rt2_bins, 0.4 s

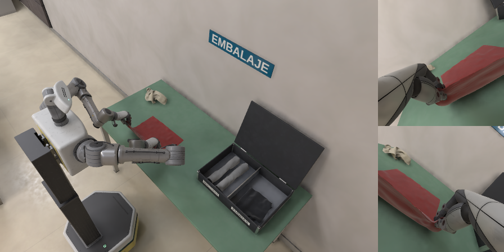R 484 -158 114, 19 0 -98, 98 2 19, 0, tips 17 44 135, 26 53 136, 7 54 136, -11 51 131. L 484 141 119, 18 0 -98, -98 -2 -18, 0, tips 18 -47 135, 26 -57 136, 6 -53 135, -11 -52 132. Base. Camera -152 -1105 1603, 47 47 -75, 72 -69 2

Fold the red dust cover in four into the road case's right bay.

0 154 129 145 128 147 134 255 128 128 128 128 128 128 128 128 128 128 128 128 154 130 145 128 150 134 255 128 128 128 128 128 128 128 128 128 128 128 128 128 128 128
